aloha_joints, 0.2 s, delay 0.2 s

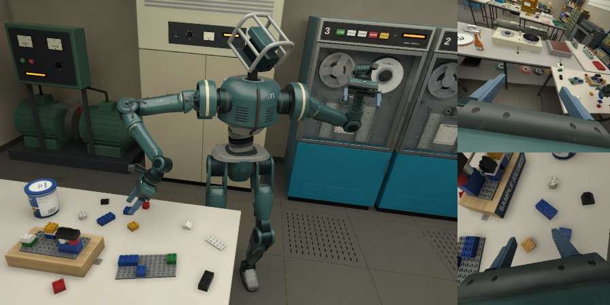R joints 27 85 -59 116 -143 83 124, 333 -528 91, 10 -60 -79, -99 -17 0, 71. L joints 3 69 63 129 -74 90 10, 330 356 513, 80 -42 -43, -45 -89 3, 110. Torso joints 452. Base. Camera 1333 -388 818, -87 20 -44, 19 98 7
[0.048, 1.197, 1.092, 2.247, -1.290, 1.563, 0.177, 1.00, 0.476, 1.486, -1.030, 2.023, -2.501, 1.444, 2.173, 0.65, 0.452, 0.000, 0.000, 0.000]

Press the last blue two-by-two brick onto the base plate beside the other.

[0.048, 1.197, 1.092, 2.247, -1.290, 1.562, 0.177, 1.00, 0.435, 1.497, -1.037, 2.037, -2.400, 1.553, 2.436, 0.65, 0.452, 0.000, 0.000, 0.000]
